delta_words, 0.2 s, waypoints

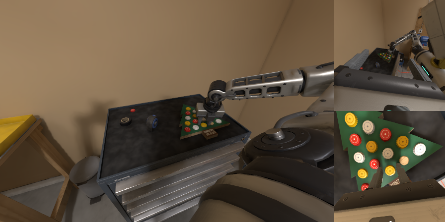R 188 366 433, 3 95 30, 100 0 -8, 37. L -282 -69 76, 78 18 59, 55 25 -80, 110. Base. Head -42 34. Camera 401, 0 56 83, 100 0 0

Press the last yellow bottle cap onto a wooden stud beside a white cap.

R up 1 open 7 L right 0 B500500500
